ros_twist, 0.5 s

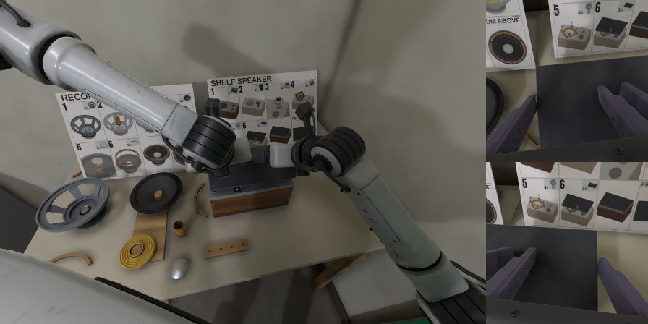R 544 65 151, 55 43 -71, 49 -86 -14, 97. L 473 189 152, 55 21 -81, 48 -87 11, 96. Base. Head 18 46. Camera 147 25 536, 66 22 -72, 31 -95 0

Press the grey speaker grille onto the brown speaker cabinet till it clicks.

right_twist: {linear: {x: 0.000, y: 0.001, z: -0.001}, angular: {x: 0.04, y: -0.09, z: -0.01}}
right_gripper: {position: 0.094}
left_twist: {linear: {x: -0.002, y: 0.004, z: -0.003}, angular: {x: 0.05, y: -0.09, z: 0.01}}
left_gripper: {position: 0.094}
cmd_vel: {linear: {x: 0.000, y: 0.000}, angular: {z: 0.000}}
head: {pan: 0.00, tilt: 0.00}
